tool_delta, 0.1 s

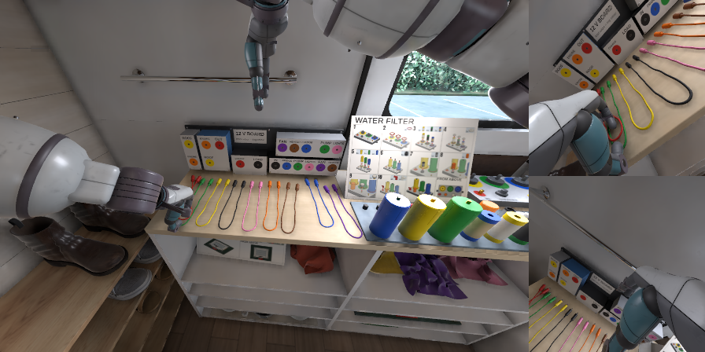R -12 98 496, 0 100 0, 0 0 100, 119, tips 21 -14 152, 30 130 154, 6 130 155. L -272 451 391, -20 98 3, -8 1 -100, 16, tips 24 -32 133, 26 -83 135, 9 -54 93. Base. Head 0 35. Camera 454, 0 58 81, 100 0 0

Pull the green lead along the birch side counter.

R500500500t500500500i500500500 L500500501500500500499t500499500i500500500m500500499 B500500500
